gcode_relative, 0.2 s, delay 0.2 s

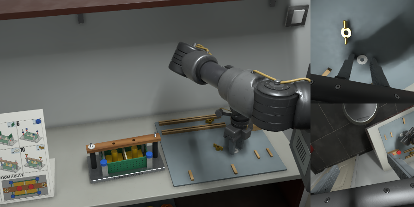R 381 -62 450, 0 0 -100, 0 100 0, 110. L 434 247 22, 0 0 -100, 67 -75 0, 37. Base. Camera -712 527 1066, 81 2 -59, 1 -100 -1

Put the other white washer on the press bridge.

T2 G91 G1 X0.0 Y0.0 Z0.0 A0.0 B0.0 C0.0 S0.0
